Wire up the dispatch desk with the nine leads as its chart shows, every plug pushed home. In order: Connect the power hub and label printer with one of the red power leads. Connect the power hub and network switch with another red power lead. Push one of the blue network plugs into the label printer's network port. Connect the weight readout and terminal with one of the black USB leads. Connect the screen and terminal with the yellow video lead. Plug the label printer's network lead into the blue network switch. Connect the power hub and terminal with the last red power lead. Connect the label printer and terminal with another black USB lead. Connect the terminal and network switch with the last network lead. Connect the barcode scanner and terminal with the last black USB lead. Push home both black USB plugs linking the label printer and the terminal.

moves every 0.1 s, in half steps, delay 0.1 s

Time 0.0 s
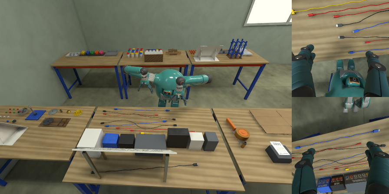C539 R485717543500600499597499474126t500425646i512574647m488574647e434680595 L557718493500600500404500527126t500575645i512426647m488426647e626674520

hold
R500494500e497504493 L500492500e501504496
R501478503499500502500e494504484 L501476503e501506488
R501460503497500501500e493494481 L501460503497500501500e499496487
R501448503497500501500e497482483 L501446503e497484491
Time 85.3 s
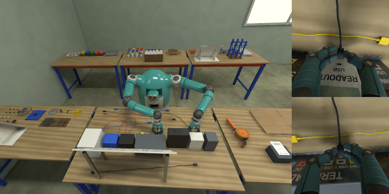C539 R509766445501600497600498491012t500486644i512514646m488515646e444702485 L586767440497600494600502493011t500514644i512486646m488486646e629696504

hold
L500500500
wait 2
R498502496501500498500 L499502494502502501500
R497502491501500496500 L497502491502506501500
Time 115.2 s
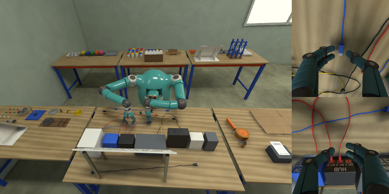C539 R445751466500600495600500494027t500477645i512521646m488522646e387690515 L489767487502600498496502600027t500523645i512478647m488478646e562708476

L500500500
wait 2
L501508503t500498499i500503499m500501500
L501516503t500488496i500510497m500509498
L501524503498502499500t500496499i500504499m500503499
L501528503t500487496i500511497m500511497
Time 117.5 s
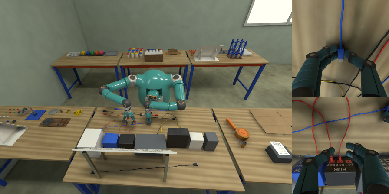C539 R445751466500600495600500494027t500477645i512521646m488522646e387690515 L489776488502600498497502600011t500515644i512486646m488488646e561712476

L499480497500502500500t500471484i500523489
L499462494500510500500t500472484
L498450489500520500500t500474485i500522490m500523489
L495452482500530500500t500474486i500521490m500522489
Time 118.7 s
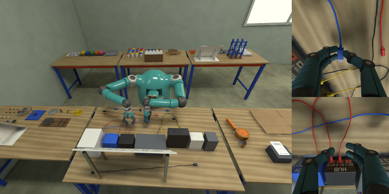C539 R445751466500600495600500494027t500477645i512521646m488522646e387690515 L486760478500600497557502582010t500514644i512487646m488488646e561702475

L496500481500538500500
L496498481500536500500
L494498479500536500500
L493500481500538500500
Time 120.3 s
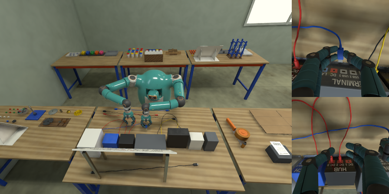C539 R445751466500600495600500494027t500477645i512521646m488522646e387690515 L482760462497600498600502492010t500514644i512487646m488488646e558701475

hold
hold
L500500500500502500500 B500499500
B500497500
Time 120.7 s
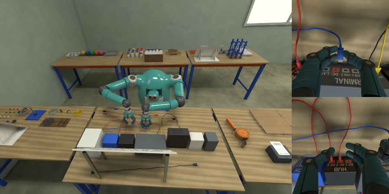C539 R445751466500600495600500494027t500477645i512521646m488522646e386690515 L482760462497600498600503491010t500514644i512487646m488488646e557701475

B500493500
B500489500
B500485500
B500482501
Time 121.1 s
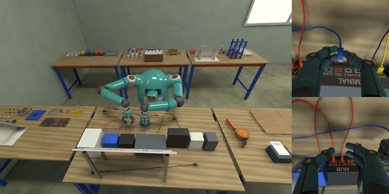C539 R440751466500600495600500494027t500477645i512521646m488522646e382690516 L477760463497600498600503491010t500514644i512487646m488488646e553701476

B501479501
B501476501
B501473501
B500470501
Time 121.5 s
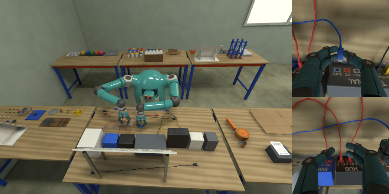C539 R429751466500600495600500494027t500477645i512521646m488522646e372690516 L466760463497600499600503491010t500514644i512487646m488488646e543701476

B500468500
B500466500
B501465501
B501463501
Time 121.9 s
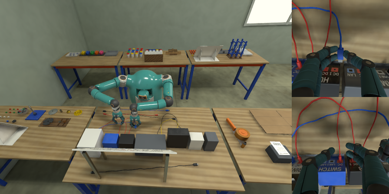C539 R414751467500600495600500495027t500477645i512521646m488522646e357690517 L451760464497600498600502491010t500514644i512487646m488488646e529701477

B501462501
B501462501
B500462501
B500462501
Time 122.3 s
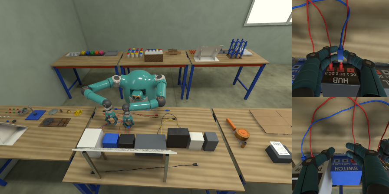C539 R398751468500600495600500495027t500477645i512521646m488522646e341690518 L435760465497600498600502492010t500514644i512487646m488488646e512701479

Lt500476488 B501462501
B501463501
B501464501
B500466501
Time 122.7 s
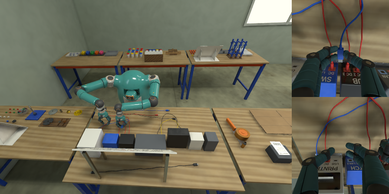C539 R382751469500600495600500495027t500477645i512521646m488522646e325690518 L419760466497600498600502492010t500514644i512487646m488488646e496701480

L500500500 B500468501
B501470501
B501473501
Lt500477488m500521490 B500476501
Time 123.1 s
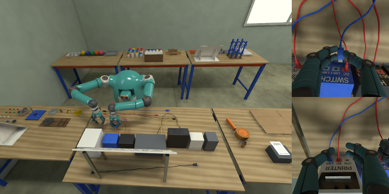C539 R371751470500600495600500495027t500477645i512521646m488522646e312690519 L408760467498600498600502492010t500514644i512487646m488488646e483701481

B500479500
B500482500
B500485500
B500489501
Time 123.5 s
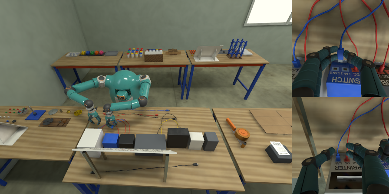C539 R363751470500600495600500495027t500477645i512521646m488522646e304690519 L400760467498600498600502492010t500514644i512487646m488488646e475701481

B501493501
B500496500
L503500499
hold
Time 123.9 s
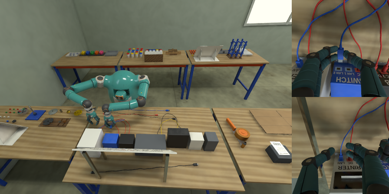C539 R361751470500600495600500496027t500477645i512521646m488522646e302690519 L398760467497600498600502492010t500514644i512487646m488488646e473701481

hold
hold
hold
hold
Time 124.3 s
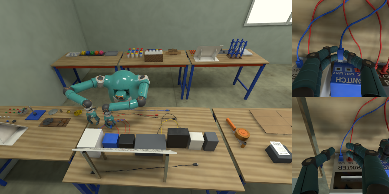C539 R361751470500600495600500496027t500477645i512521646m488522646e302690519 L398760467497600498600502492010t500514644i512487646m488488646e473701481

hold
L499508487
L498516474
L494524462
L493528457
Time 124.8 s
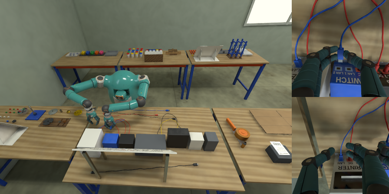C539 R361751470500600495600500496027t500477645i512521646m488522646e302690519 L398762464497600499600502492010t500514644i512487646m488488646e472702482

L496524463
L498516474
L497510486
L500506493
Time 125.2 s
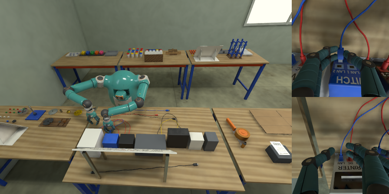C539 R361751470500600495600500496027t500477645i512521646m488522646e302690519 L396767457497600499600502492010t500514644i512487646m488488646e468705482

L501502496
hold
hold
hold
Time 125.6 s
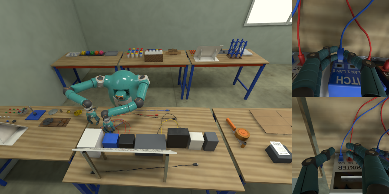C539 R361751470500600495600500496027t500477645i512521646m488522646e302690519 L396767456497600499600502492010t500514644i512487646m488488646e468705482

hold
L498502496497502501500
L498502492496506502500
L499502487499506502500
L500502486501506503500
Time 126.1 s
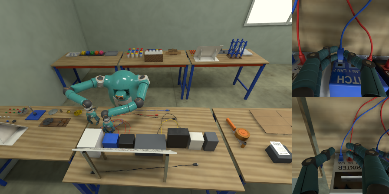C539 R361751470500600495600500496027t500477645i512521646m488522646e302690519 L396768454496600497599503489010t500514644i512487646m488488646e468705482

L498502489
L498502492
L499500494
L499498494
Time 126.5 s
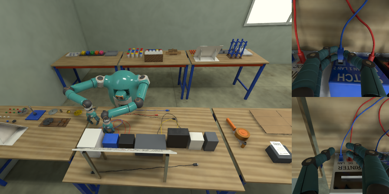C539 R361751470500600495600500496027t500477645i512521646m488522646e302690519 L396768452495600498599504488010t500514644i512487646m488488646e468705483

L499498494
L499500494
hold
L501500496
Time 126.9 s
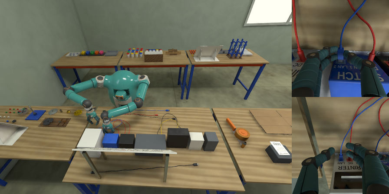C539 R361751470500600495600500496027t500477645i512521646m488522646e302690519 L396768451495600498599504487010t500514644i512487646m488488646e467705483

L499500494
L499500494
hold
hold
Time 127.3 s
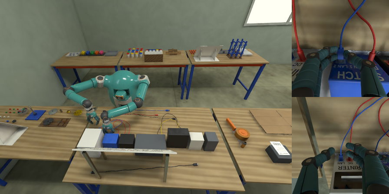C539 R361751470500600495600500496027t500477645i512521646m488522646e302690519 L396768451495600498599504488010t500514644i512487646m488488646e467705483

hold
L500500493
L499500490
L499500487
L499500487
L500500486
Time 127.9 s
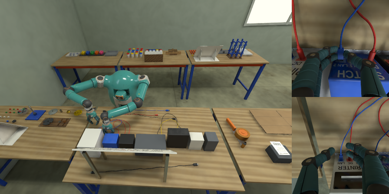C539 R361751470500600495600500496027t500477645i512521646m488522646e302690519 L396768450496600498599504488010t500514644i512487646m488488646e466705483

L499500483
L499500483
L499500480497500501500
L499500480
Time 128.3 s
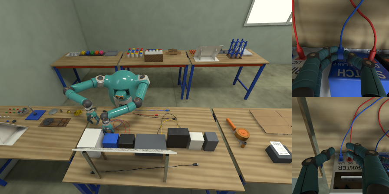C539 R361751471500600495600500496027t500477645i512521646m488522646e302690519 L396768449496600498599504487010t500514644i512487646m488488646e465705483

L498500484
hold
hold
L499500490
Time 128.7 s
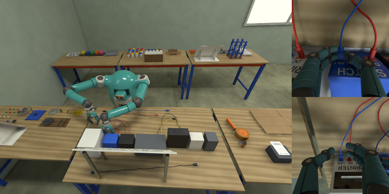C539 R361751471500600495600500496027t500477645i512521646m488522646e302690519 L395768449496600498599504487010t500515645i512487646m488488646e465705483

L499500497
L500500500
L500500500500500500500
L500500500
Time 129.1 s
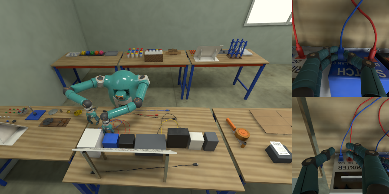C539 R361751470500600495600500496027t500477645i512521646m488522646e302690519 L396768449496600497599504487010t500514645i512487646m488488646e466705483

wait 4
Lt500488495i500511495m500511495
L500500500501500498500t500499500i500501500m500501500
Lt500501500i500499500m500499500
Lt500502500i500497500m500497500
Lt500502500i500497500
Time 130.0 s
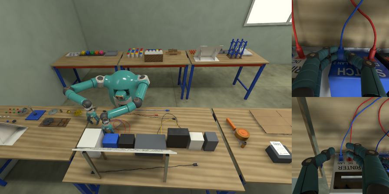C539 R361751470500600495600500496027t500477645i512521646m488522646e302690519 L396768449496600498599503487016t500518645i512484646m488486646e465705483

Lm500498500
L501490503m500498500
L502478511
L503462531m500497500
L507454550t500501500i500499500e531468494
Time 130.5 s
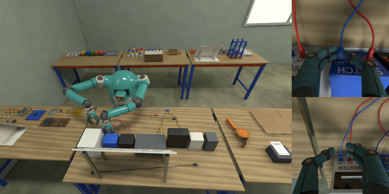C539 R361751470500600495600500496027t500477645i512521646m488522646e302690519 L396763452496600498599504487018t500518645i512483646m488483646e467703482

L521454559498500499500i500498500m500498500e542468492
L535462559498500496500t500501500
L543470550t500501500m500499500
L544470539499500497500
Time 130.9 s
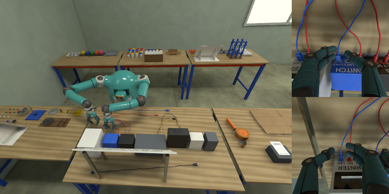C539 R361751470500600495600500496027t500477645i512521646m488522646e302690519 L401755463497600496599502487021t500519645i512481646m488482646e478697481

L538478530499500497500
L527484521499500497500
L515492510
hold
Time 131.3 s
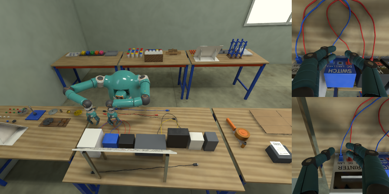C539 R361751470500600495600500496027t500477645i512521646m488522646e302690519 L409751468499600495599500487022t500520645i512481646m488481646e484695481

hold
hold
Lt500501500
Lt500508503i500492503m500492503
Lt500525506i500474505m500474505
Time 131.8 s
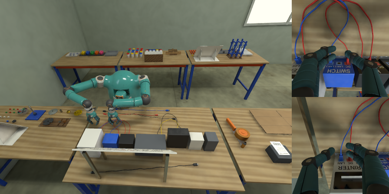C539 R361751470500600495600500496027t500477645i512521646m488522646e302690519 L409751469499600495599500487023t500520645i512481646m488481647e484695481

Lt500541503i500461503m500457502
Lt500544497i500455497m500456497
Li500468495m500469495
Lt500517496
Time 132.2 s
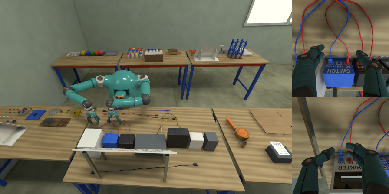C539 R361751470500600495600500496027t500477645i512521646m488522646e302690519 L409751468499600495599500487111t500565649i512437650m488436649e484695481

Lt500507498
hold
Rt500499500i500501500m500501500
Rt500492503i500508503m500508503
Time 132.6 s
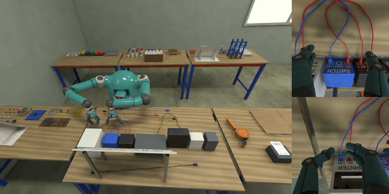C539 R361751470500600495600500496028t500477645i512522646m488522646e302690519 L409751468499600495599500487126t500575646i512427647m488427647e484695481

Rt500476506i500524505m500524505
Rt500462503i500536502m500538502
Rt500459497i500542497m500539498
Ri500531495m500530495
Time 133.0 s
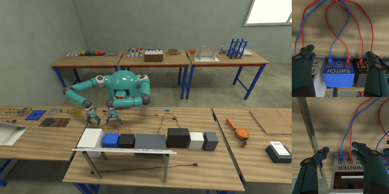C539 R361751470500600495600500496086t500447651i512550651m488551651e302690519 L409751468499600495599500487126t500576645i512427647m488427647e484695481

Rt500484496
hold
Ri500502500
R499500502500502500500t500504500i500495500m500496500 L502500501500498500500t500495500i500504500m500504500
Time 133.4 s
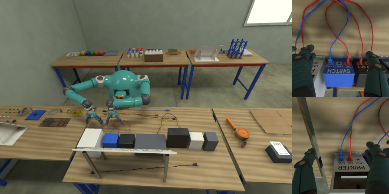C539 R361751470500600495600500496126t500425646i512574646m488573647e302690519 L409751468499600495599500487126t500576645i512427647m488427647e484695481

R497502508500508500500t500512500i500487500m500488500 L507502507500492500500t500488500i500512500m500512500
R497504515500518500500m500488500 L513504513500484500500t500488500i500512500
R494504523500528500500t500510499i500489499m500489499 L520506521500476500500t500490500i500511500m500510500
R493506529500534500500t500507500i500488500m500489500 L526506527500470500500t500493500i500511500m500511500
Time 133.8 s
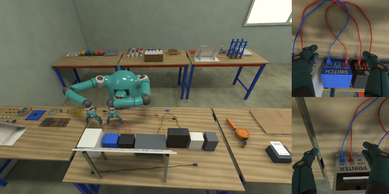C539 R360751473499600495599500483105t500438646i512560646m488560647e300690521 L412751471500600495600500498106t500562646i512440647m488439647e487696481

R492506531500536500500t500506500i500488500m500488500 L529508529500466500500t500494500i500511500m500511500
R492506531500536500500t500506500i500487500m500488500 L530508527500466500500t500495500i500511500m500511500
R493508532500538500500t500507500i500488495m500488496 L527506528500466500500t500494499i500511497m500511498
R492508531500538500500t500508500i500488490m500488491 L527506528503466499500t500493500i500511493m500511494e524496504
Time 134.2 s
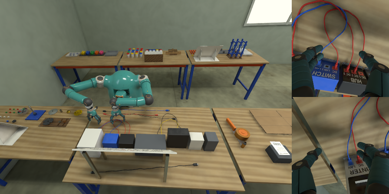C539 R359753479498600495592500460085t500445646i512546646m488547646e298690525 L417753476501600494598500520088t500556646i512452647m488451647e492697482

R492506531500536500500t500508500i500487486m500487485 L529508529503466499500t500492500i500513487m500512488
R491506532500536500500t500509497i500489489m500489488 L529508529500466500500t500491498i500512487m500512486
R492508533502538501500t500509493i500490494m500490493 L527508528500466500500t500491494i500511491m500511490
R492506531502538501500t500509490i500491498m500490498 L527506528500468500500t500491491i500510496m500510495
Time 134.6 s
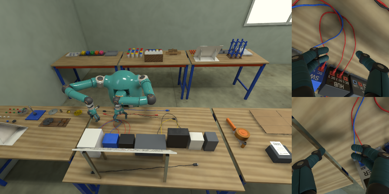C539 R357754486497600496577500436058t500455644i512530632m488530632e295689529 L424754483502600495589500545060t500546645i512469633m488468634e498697483

R492506531500538500500t500513486i500494499m500494499 L527506528500468500500t500490488i500509499m500509499
R492506531500536500500t500511490i500494500m500494500 L528508526501466498500t500489489i500506499m500506499
R492506531500536500500t500509494i500495500m500495500 L530508527503466499500t500491493i500505500m500505500
R493508532500538500500t500506499 L529508529502466501500t500493497m500504500
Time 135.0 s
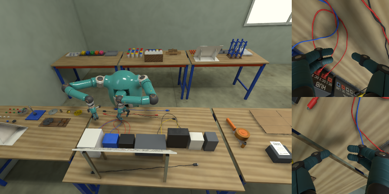C539 R355756494496600497553500415033t500471630i512521631m488521631e293689533 L431756489503600496573500568035t500531630i512478631m488478631e503698484

R493508532500538500500t500505500e492490519 L529506529500466500500t500494499
R492506531500536500500t500505500 L527506528500468500500t500495500
R490504529500536500500t500506498i500497498m500497498 L527508528500468500500t500496499i500501499m500501499
R492508531502538501500t500503500i500500499m500499500 L527510528501466498500t500491497i500506497m500506497
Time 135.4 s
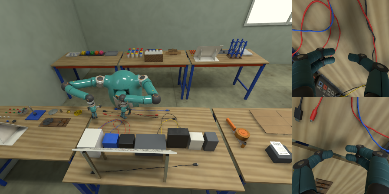C539 R353757501495600498527500404024t500477629i512519631m488519630e291687537 L437758495504600497554501584027t500524629i512480631m488481631e509699486

R492508531500538500500t500503499i500497499m500497499 L529508529501466498500t500499500i500501500m500501500
R492508531500536500500t500508496i500493497m500493497 L528506526500468500500t500494498i500506498m500506498
R493504524500528500500t500501501i500501501m500501501 L522504522500474500500t500500502i500498501m500498501
R497502519500522500500 L516504516500480500500
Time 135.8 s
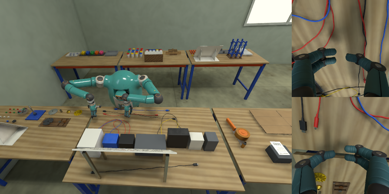C539 R352759506495600500503500400014t500483627i512514628m488514629e289686541 L442759500505600498534501594017t500519628i512485629m488485629e514699488

R496504517500518500500m500505502e495508511 L514504514500482500500
R496504514502516501500e489540509 L513504513500484500500i500498501m500498501
R501504510501512503500t500499500e490580501 L512502511501486498500
R501504510499510502500e497606501 L511502509503488499500
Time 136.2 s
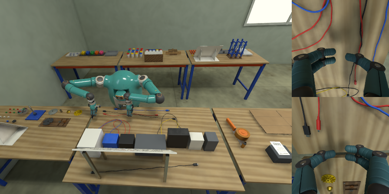C539 R351759510495600501490500401021t500480630i512518631m488519631e288695543 L445760503505600498522500598021t500520629i512482630m488482630e516700489

R496500509500512500500e502618508 L509502508500490500500
R497500508500510500500e511628505 L509504508500490500500
R497502505499508502500e525632502 L509502508500490500500
R494502506500510500500e528610504 L511502509500488500500
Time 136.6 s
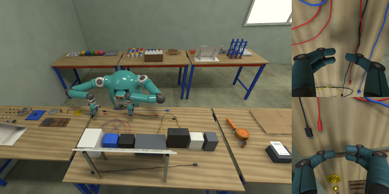C539 R351760512495600501481500402022t500480630i512519631m488519631e290722545 L448760506505600499513500599021t500520630i512481631m488481631e518700490

R494500506500510500500e516556506 L513502513500484500500
L511504512500486500500
L507502507500492500500
hold
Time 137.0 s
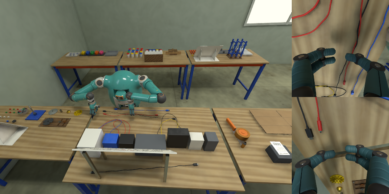C539 R350760513495600501477500403022t500480630i512519631m488519631e292729545 L450761508505600500504500600021t500520630i512481631m488481631e520701490

L500500500
hold
B500501500
B499504500
B498509500
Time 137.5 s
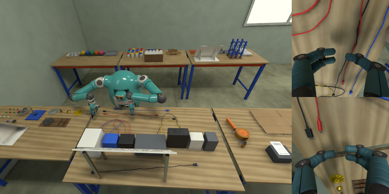C539 R350760513495600501477500403022t500480630i512519631m488519631e292729545 L450761508505600500503500600021t500520630i512481631m488481631e520701491

B498514500
B497519500
B496523500
B495526499
